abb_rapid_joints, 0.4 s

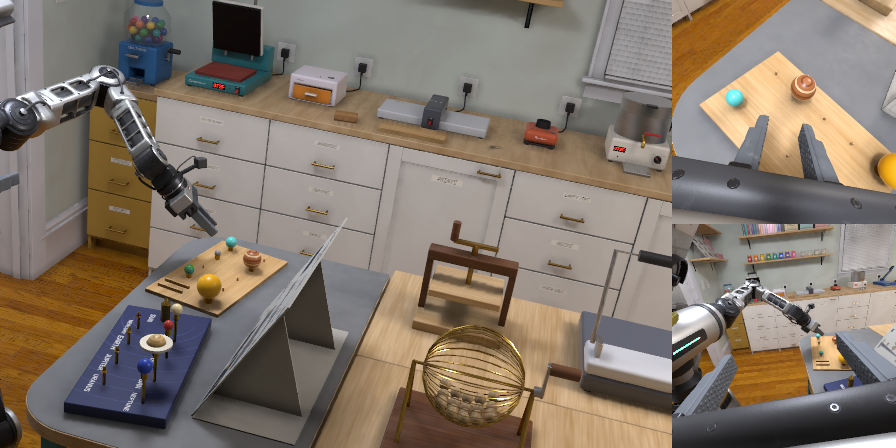R joints 49 28 -9 104 -53 87 -42, 372 -97 1257, -26 96 -7, 95 27 13, 110. L joints 45 102 -64 125 -142 61 90, 385 514 988, 52 47 -71, 67 -74 0, 34. Torso joints 446. Camera 1536 -968 1826, -45 81 -39, 84 53 13
T_ROB_R: MoveAbsJ [49.4,28.4,-9.0,104.4,-53.2,87.1,-41.5], vmax, fine, tool0;
T_ROB_R: g_MoveTo 110.0;
T_ROB_L: MoveAbsJ [45.3,101.6,-64.5,125.1,-142.2,61.0,89.5], vmax, fine, tool0;
T_ROB_L: g_MoveTo 34.5;
Set_torso [446.4];

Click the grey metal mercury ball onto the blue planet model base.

T_ROB_L: MoveAbsJ [46.6,102.4,-72.3,122.2,-147.2,56.2,93.7], vmax, fine, tool0;
